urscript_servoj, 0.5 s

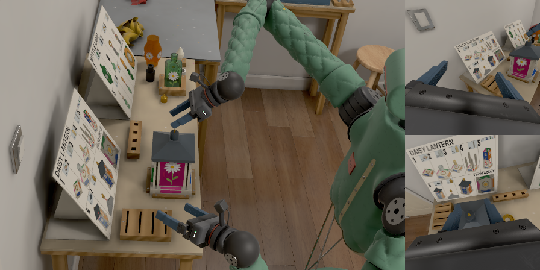R joints 119 54 -107 133 -125 74 85, 708 -184 1022, 78 2 -62, 3 -100 0, 52. L joints 28 29 2 131 -118 67 -29, 716 232 1038, 74 -67 -11, -64 -63 -43, 110. Torso joints 488. Camera 800 1238 2115, -10 -77 -63, -99 6 9
servoj([2.0855, 0.9479, -1.8744, 2.3236, -2.1853, 1.2840, 1.4793]) # right
rq_move(135) # right
servoj([0.4974, 0.5011, 0.0275, 2.2836, -2.0554, 1.1702, -0.4996]) # left
rq_move(0) # left
set_torso([0.488])

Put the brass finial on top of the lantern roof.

servoj([2.0959, 1.1742, -1.9066, 2.2327, -1.8360, 1.0372, 0.8253]) # right
servoj([0.4999, 0.5010, 0.0263, 2.2816, -2.0557, 1.1712, -0.4988]) # left
set_torso([0.487])
